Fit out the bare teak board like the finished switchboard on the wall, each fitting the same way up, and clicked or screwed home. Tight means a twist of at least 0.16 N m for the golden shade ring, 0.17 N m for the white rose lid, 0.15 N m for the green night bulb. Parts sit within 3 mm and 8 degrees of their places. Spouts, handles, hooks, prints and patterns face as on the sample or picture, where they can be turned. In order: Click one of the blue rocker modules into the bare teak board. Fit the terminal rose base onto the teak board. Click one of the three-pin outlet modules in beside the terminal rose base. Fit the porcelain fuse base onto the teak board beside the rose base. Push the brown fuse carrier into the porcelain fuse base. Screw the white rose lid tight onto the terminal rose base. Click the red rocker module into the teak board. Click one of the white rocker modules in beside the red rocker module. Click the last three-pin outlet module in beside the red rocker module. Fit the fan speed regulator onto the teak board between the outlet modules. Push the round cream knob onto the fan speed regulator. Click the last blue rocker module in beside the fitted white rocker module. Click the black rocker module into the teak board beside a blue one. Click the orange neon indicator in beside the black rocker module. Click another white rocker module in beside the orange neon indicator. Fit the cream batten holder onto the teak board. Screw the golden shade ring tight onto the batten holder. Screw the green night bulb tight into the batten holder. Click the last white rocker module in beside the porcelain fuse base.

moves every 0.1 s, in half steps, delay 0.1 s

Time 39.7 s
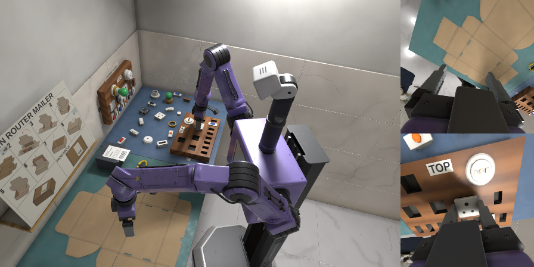C544 R519776551500600500524500597049e528646516 L457725373500600500483500598094e537648361

hold
hold
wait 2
R501508498
R501516498
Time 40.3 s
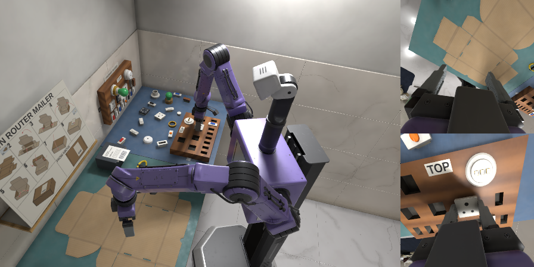C544 R519778551500600500524500597049e527647517 L457725373500600500483500598094e537648361

R500522500
R500524500
R500524500
R500526500
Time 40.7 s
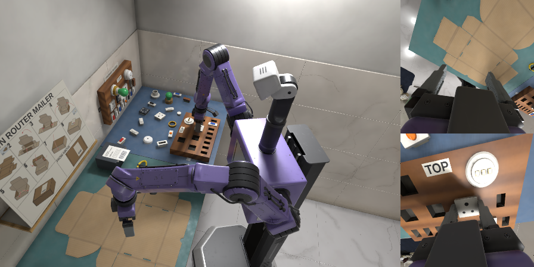C544 R519780551500600500524500597049e527648519 L457725373500600500483500598094e537648361

R500528500
R500526500
R500518500
R500510500
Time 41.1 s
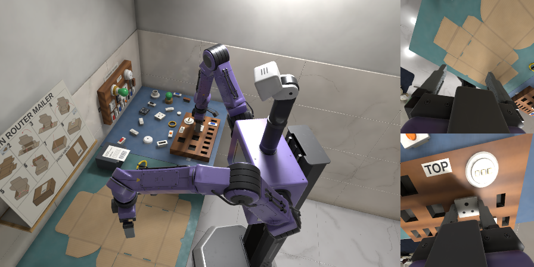C544 R519780551500600500524500597049e527648520 L457725372500600500483500598094e537648361

R500508500
hold
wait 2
R500504500
R500500500
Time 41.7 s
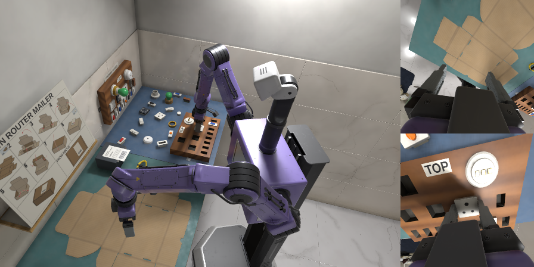C544 R519780551500600500524500597049e527648519 L457725373500600500483500598094e537648361

R500498500
R500498500500500500500
hold
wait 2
R500498500500500500510
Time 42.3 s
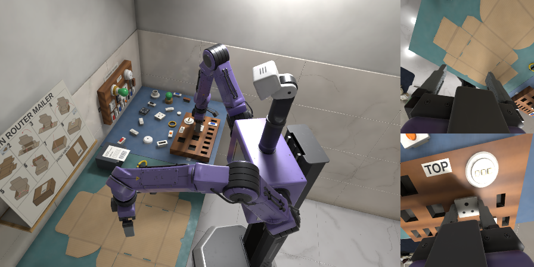C544 R519780551500600500524500597049e527648519 L457725373500600500483500598094e537648361

R500498500500500500508
hold
hold
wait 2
R499480497
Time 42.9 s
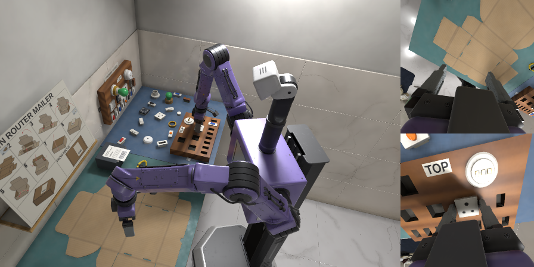C544 R519780551500600500524500597057e527648519 L457725373500600500483500598094e537648361

R492464494500498500500
R469462482500490500500
R442476468500482500493
R412490451500472500500
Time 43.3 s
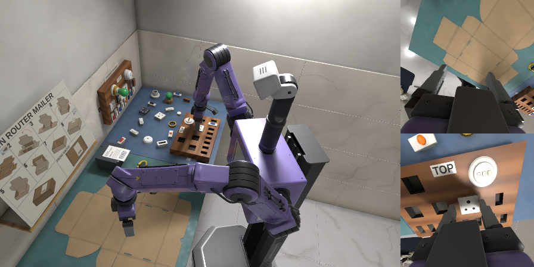C544 R517775550500600500521500598057e528645515 L457725373500600500483500598094e537648361

R391498439500464500500e454508445
R377502431500460500500
R371500426500458500500
R369500425498458499500
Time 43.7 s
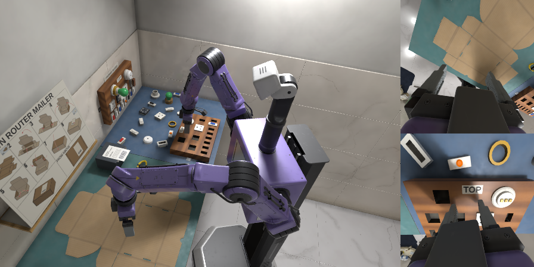C544 R499774541500600501502499600050e521646506 L457725373500600500483500598094e537648361

R369500425497458501500
R374500430497458501500
R383502434499462502500
R409506449499470502500
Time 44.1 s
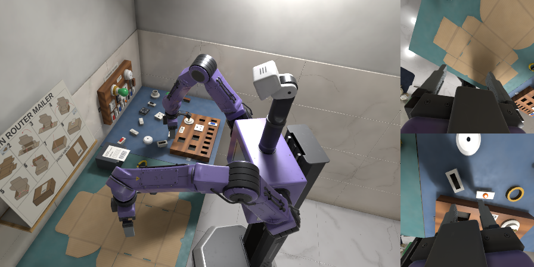C544 R479774529501600500479500598050e514650498 L457725373500600500483500598094e537648361

R439514465499480502500e471524481
R467526481e474524495
R486536492
R495536498
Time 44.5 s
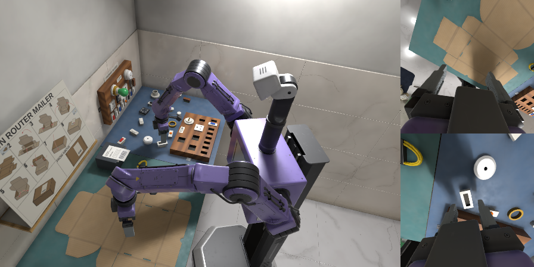C544 R469777523500600500468500595050e509654494 L457725373500600500483500598094e537648361

R500528500
R500518500
hold
hold
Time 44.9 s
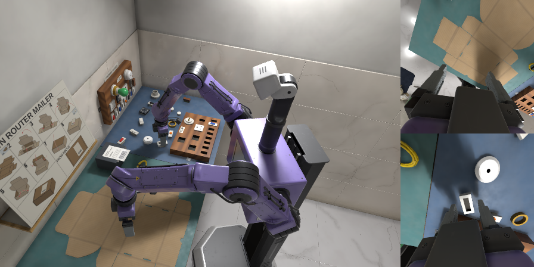C544 R469782523500600500468500595050e506657495 L457725373500600500483500598094e537648361

hold
R502504501500498500500
R502510501500496500500
R503518499
R501524498
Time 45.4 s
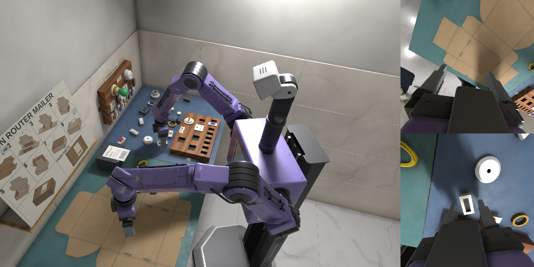C544 R469782523500600500467500595050e505657496 L457725373500600500483500598094e537648361

R500524500
R498518499
R500512500
hold
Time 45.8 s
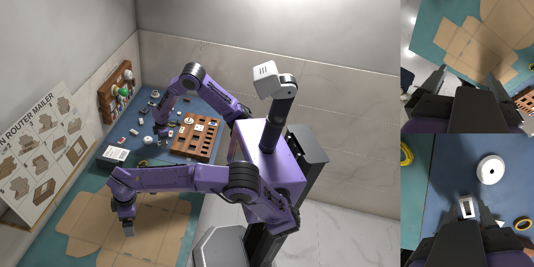C544 R469786523500600500466500594050e504659497 L457725373500600500483500598094e537648361

hold
hold
R500498500500500500460
R500498500500500500460
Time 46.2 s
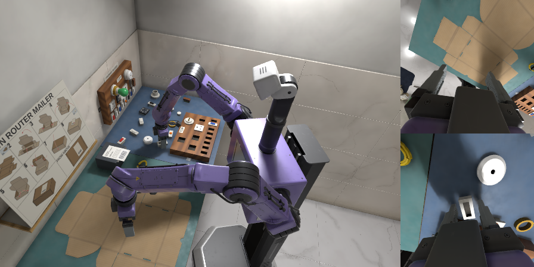C544 R469787523500600500466500594050e503660497 L457725373500600500483500598094e537648361

R500498500500500500468
hold
R500500500
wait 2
R500488500
R505474504
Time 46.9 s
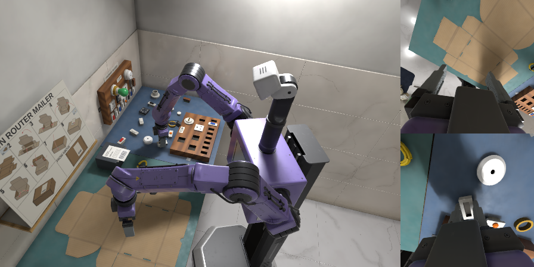C544 R469787523500600500466500594027e503660497 L457725373500600500483500598094e537648361

R516450513500504500500
R534430528500510500500
R556416546500516500500
R575416563500522500500
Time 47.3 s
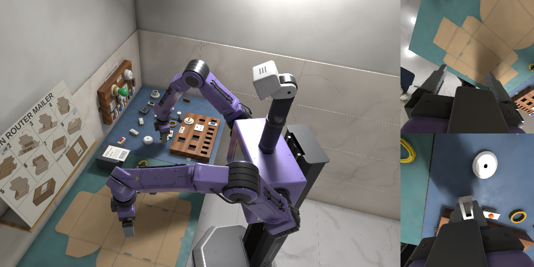C544 R471779526500600500469500595027e507655497 L457725373500600500483500598094e537648361

R590432574501526498500
R596454579501528498500e550466520
R597476582501530498500e538478528
R597490582501530498500e532488538
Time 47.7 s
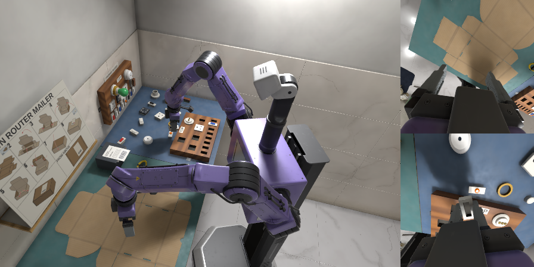C544 R485768537499600500483500599027e518647499 L457725373500600500483500598094e537648361

R597498584501530498500e528494545
R599500583501530498500e529496550
R598500584500530500500e528498551
R599500583500530500500
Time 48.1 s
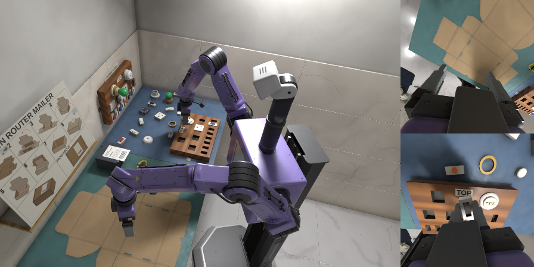C544 R501767551500600500499500600027e523645506 L457725373500600500483500598094e537648361

R597500582501530498500
R596500581501528498500e512510542
R584502572501524498500e505514535
R568504558503520499500e496516529
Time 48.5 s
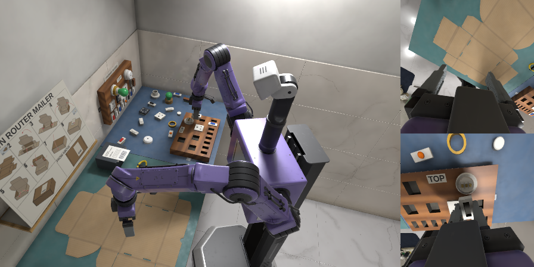C544 R516767564500600499516501599027e528645514 L457725373500600500483500598094e537648361

R547512538503514499500e490518524
R525522522e484518521
R511532509e485520524
R503536503
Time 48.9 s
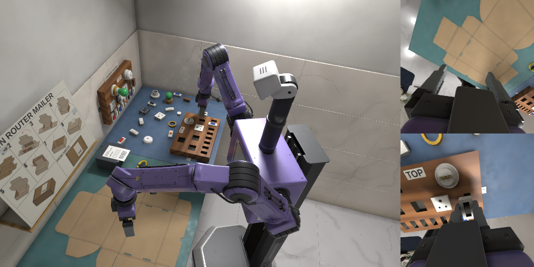C544 R523770570500600500523500597027e527648519 L457725373500600500483500598094e537648361

R502532501
R500522500
R500512500
hold
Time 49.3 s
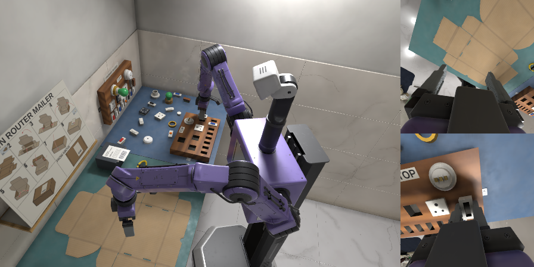C544 R524775571500600500523500597027e525650523 L457725373500600500483500598094e537648361

hold
hold
R501502498
R501504498
R499506497
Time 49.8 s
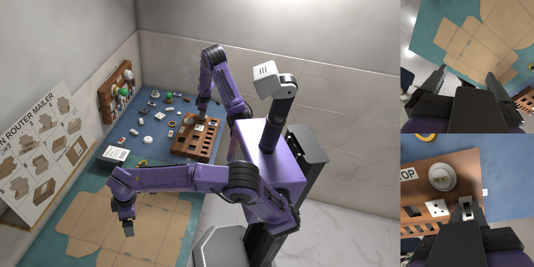C544 R524775571500600500523500597027e525651523 L457725373500600500483500598094e537648361

R499508497
R500510500
R500512500
hold
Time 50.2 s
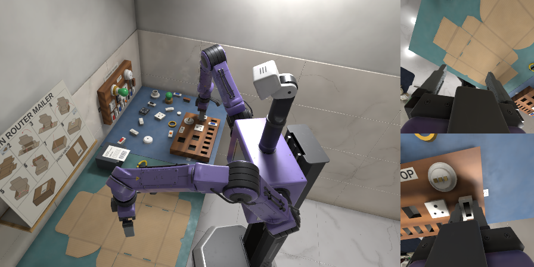C544 R524776570500600500523500597027e525651524 L457725373500600500483500598094e537648361

hold
hold
hold
R501506498
R501514498
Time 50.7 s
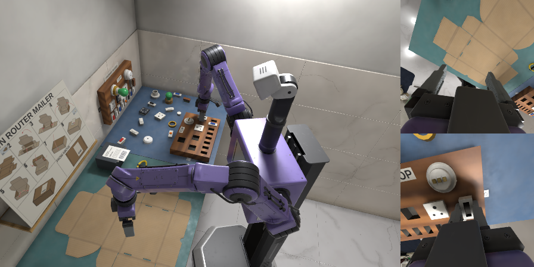C544 R524778570500600500523500597027e525652525 L457725373500600500483500598094e537648361

R500522500
R500526500
R500524500
R501524498
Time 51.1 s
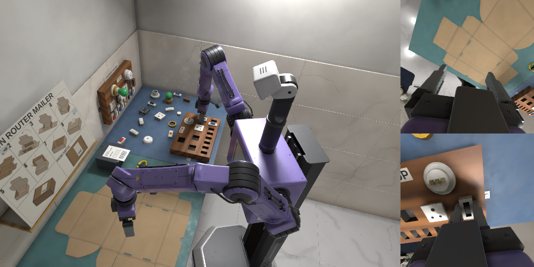C544 R524780570500600500523500597027e525653527 L457725373500600500483500598094e537648361

R501526498
R501524498
R501516498
R501508498
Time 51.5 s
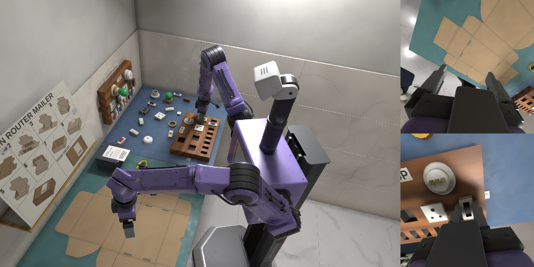C544 R524780570500600501523499597027e525654527 L457725373500600500483500598094e537648361

hold
R501506498
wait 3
R501502498
R500500500
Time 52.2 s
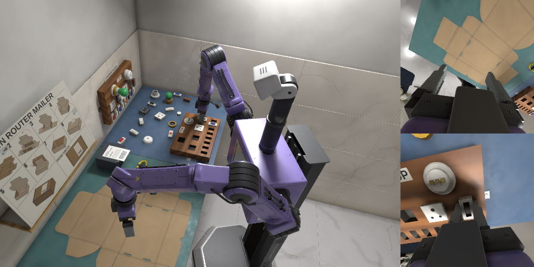C544 R524780570500600501523499597027e525653527 L457725373500600500483500598094e537648361

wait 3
R500500500498500499510
R500500500498500499508
hold
hold
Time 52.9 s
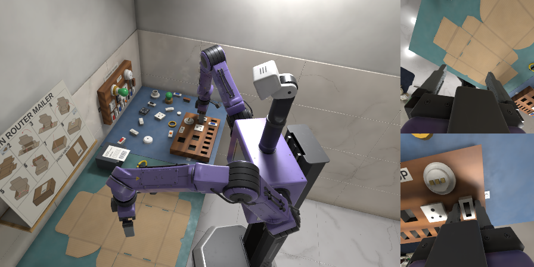C544 R523780570500600500523500597035e525653527 L457725373500600500483500598094e537648361

hold
hold
R500480500
R498464505
R490462524500502500500
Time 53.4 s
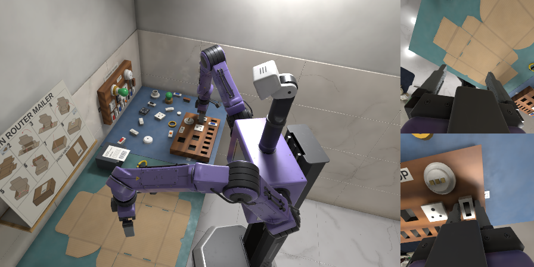C544 R523779571500600500523500597035e525653526 L457725373500600500483500598094e537648361

R479474548500504500507
R466490579500506500500
R455498603500508500500e476548540
R448502619499508502500e476560551
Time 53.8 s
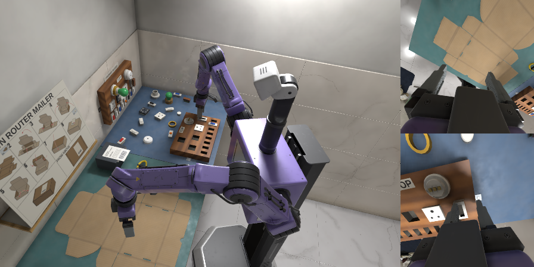C544 R520774578500600500525500597042e524653526 L457725373500600500483500598094e537648361

R446500625502508501500
R445500626502508501500
R445498626502508501500
R445500626502508501500
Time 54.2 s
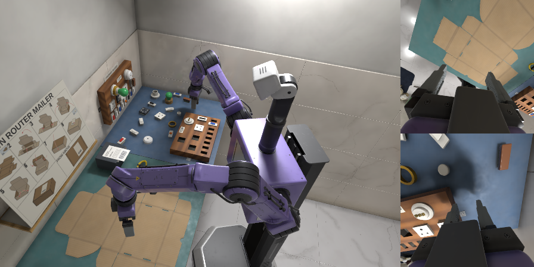C544 R511775598500600500530500595042e520663534 L457725373500600500483500598094e537648361

R446500625502508501500
R450502615502508501500
R455502603501508503500
R470508574501506503500
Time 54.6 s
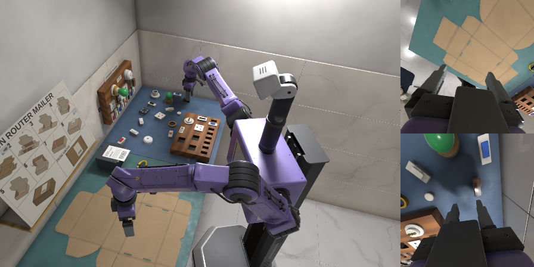C544 R503775615501600499533500594042e521678545 L457725373500600500483500598094e537648361

R482514547
R492526523502502501500
R496532509
R498532504
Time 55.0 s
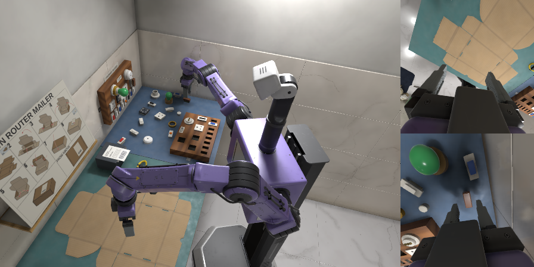C544 R499777625500600500536500593042e524690551 L457725373500600500483500598094e537648361

R499524502
R500516500
hold
hold
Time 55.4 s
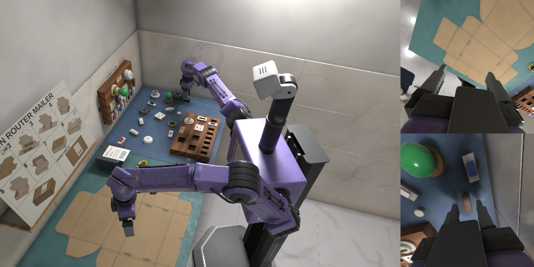C544 R499781626500600500536500593042e524694552 L457725373500600500483500598094e537648361

hold
R503504499
R503510499
R503518499
R503524499
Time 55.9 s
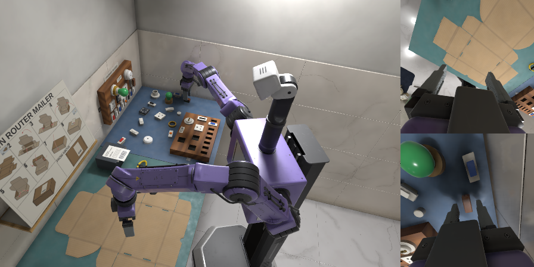C544 R499782625500600500536500593042e524694552 L457725373500600500483500598094e537648361

R500524500
R502520501
R500512500
hold
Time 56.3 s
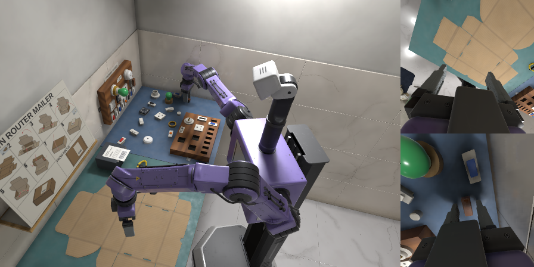C544 R500786625500600500536500593042e525697553 L457725373500600500483500598094e537648361

hold
hold
R500500500500500500460
R500500500500500500460
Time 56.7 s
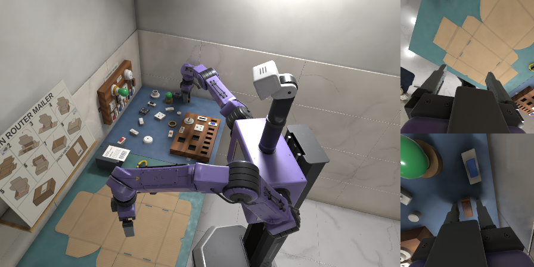C544 R500787625500600500536500593042e525697553 L457725373500600500483500598094e537648361

R500500500500500500472
hold
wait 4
R501486498
R503472493
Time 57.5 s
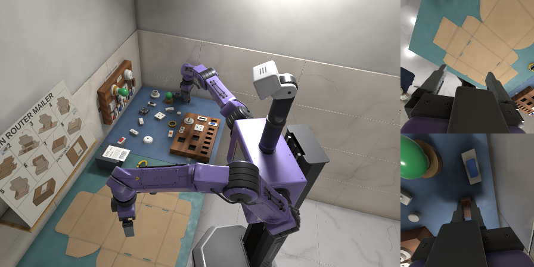C544 R500787625500600500536500593019e525697553 L457725373500600500483500598094e537648361

R509444474500498500500
R520424450500496500500e476392455
R533414420500494500500e474366434
R547418398500494500500e481360420
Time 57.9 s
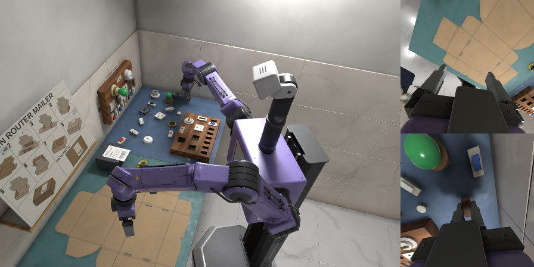C544 R501779621500600500535500594019e523688550 L457725374500600500483500598094e537648361

R556442382500494500500e490372417
R559466375498492499500e498392419
R560486373498492499500
R558496372498492499500
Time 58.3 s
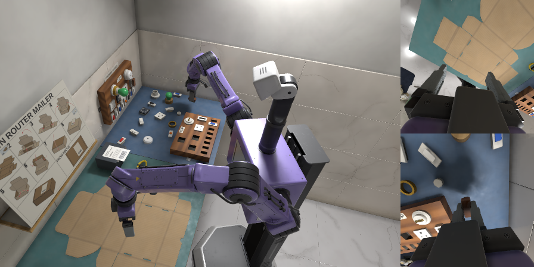C544 R509770603499600501531500595019e520667537 L457725373500600500482500598094e537648361

R556500372499492497500
R554500371499492497500
R550500380499492497500
R544500395498492499500
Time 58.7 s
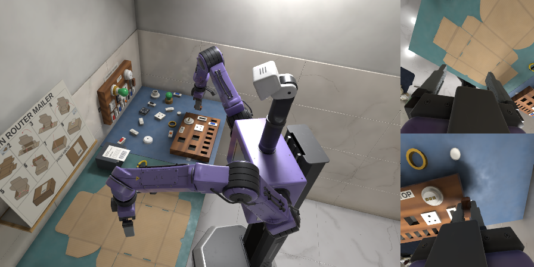C544 R518769583500600501527499596019e523655526 L457725373500600500483500598094e537648361

R533502425
R521504452498496499500
R510510478
R504512491
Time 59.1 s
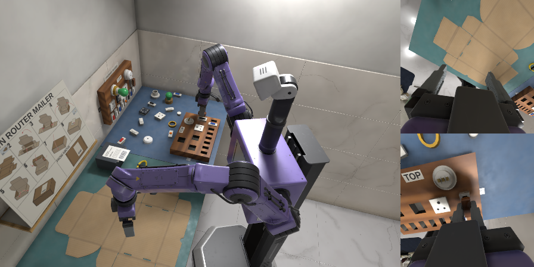C544 R523770571500600500524500597019e526649520 L457725373500600500483500598094e537648361

R501512498
R501510498
hold
R501504498
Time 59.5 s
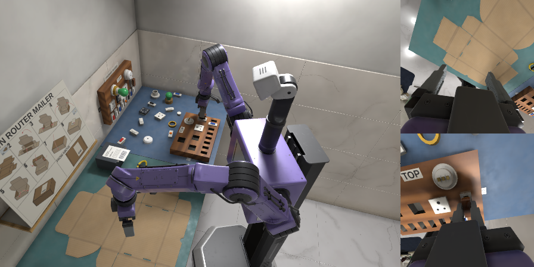C544 R523771570500600500524500597019e526649520 L457725373500600500483500598094e537648361

R500502500
hold
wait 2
R503500499
R503502499500498500500
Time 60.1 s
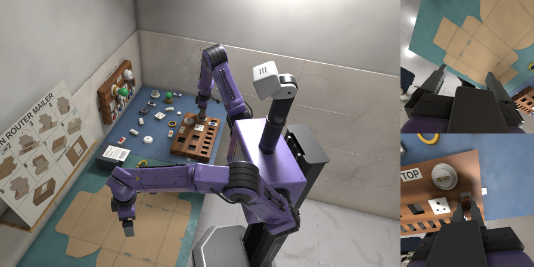C544 R523772570500600500524500597019e526649521 L457725373500600500483500598094e537648361

R503506499
R503508499
R500510500
R500508500
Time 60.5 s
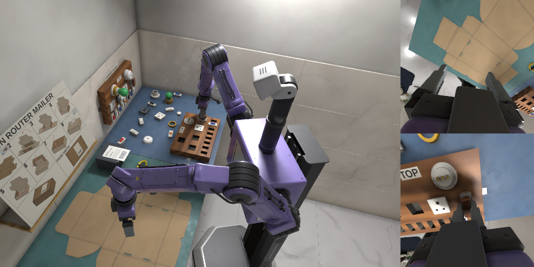C544 R524773570500600500523500597019e526650521 L457725373500600500483500598094e537648361

R500506500
hold
hold
R500502500
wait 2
R500508500
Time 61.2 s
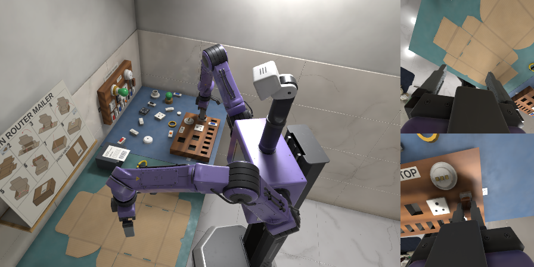C544 R524774570500600500523500597019e526650522 L457725373500600500483500598094e537648361

R500514500e492508509
R500522500e492512514
R500526500
R500528500
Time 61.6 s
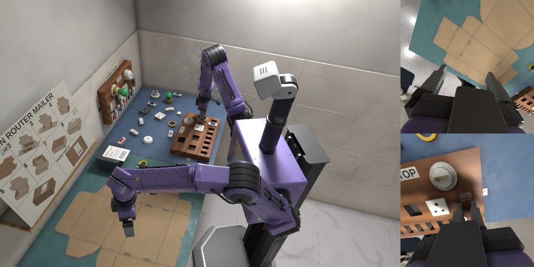C544 R524775570500600500523500597019e526651523 L457725373500600500483500598094e537648361

R500526500
R500524500
R500522500
R500514500
